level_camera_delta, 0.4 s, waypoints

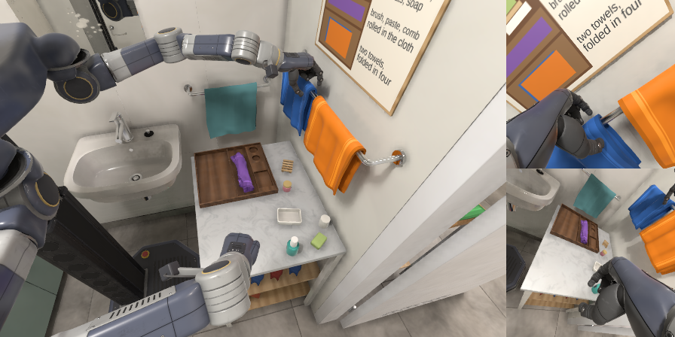R -47 578 217, 0 100 0, 12 0 99, 19, tips 15 23 125, 15 71 126, 6 44 74, -10 40 66, -21 39 59. L 173 381 686, 45 88 12, -86 47 -21, 29, tips 15 -16 125, 15 -77 126, 6 -43 74, -10 -40 66, -22 -39 60. Base. Camera 850, -1 74 67, 100 1 0

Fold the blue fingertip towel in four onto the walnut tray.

R500500500500500500501t500500500i500500500m500500499r500500500l499500500 L500500500500500500490t500493500i500508500m500500501r500500500l500500500 B500500500
